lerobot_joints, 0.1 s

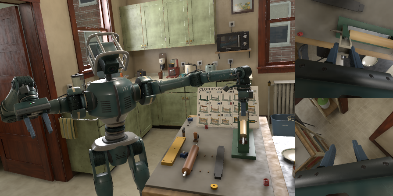R joints 108 72 -77 95 -88 79 10, 531 -386 388, 62 17 -76, 26 -97 0, 45. L joints 107 56 -100 46 -87 100 -146, 520 550 255, 0 1 -100, -71 71 1, 29. Torso joints 485. Base. Camera 1396 -335 655, -90 37 -23, 40 91 -10
{"right_j1.pos": 107.7, "right_j2.pos": 71.8, "right_j3.pos": -77.2, "right_j4.pos": 94.9, "right_j5.pos": -88.3, "right_j6.pos": 79.3, "right_j7.pos": 9.8, "right_grip.pos": 41, "left_j1.pos": 106.8, "left_j2.pos": 55.7, "left_j3.pos": -99.6, "left_j4.pos": 45.6, "left_j5.pos": -86.7, "left_j6.pos": 99.8, "left_j7.pos": -145.6, "left_grip.pos": 26, "t1.pos": 484.6, "forward.pos": 0.0, "left.pos": 0.0, "turn_left.pos": 0.0}

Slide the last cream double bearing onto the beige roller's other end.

{"right_j1.pos": 107.7, "right_j2.pos": 71.8, "right_j3.pos": -77.2, "right_j4.pos": 94.9, "right_j5.pos": -88.2, "right_j6.pos": 79.3, "right_j7.pos": 9.8, "right_grip.pos": 41, "left_j1.pos": 104.8, "left_j2.pos": 56.8, "left_j3.pos": -99.5, "left_j4.pos": 47.3, "left_j5.pos": -86.4, "left_j6.pos": 97.8, "left_j7.pos": -144.9, "left_grip.pos": 24, "t1.pos": 484.6, "forward.pos": -0.4, "left.pos": 0.0, "turn_left.pos": 0.0}
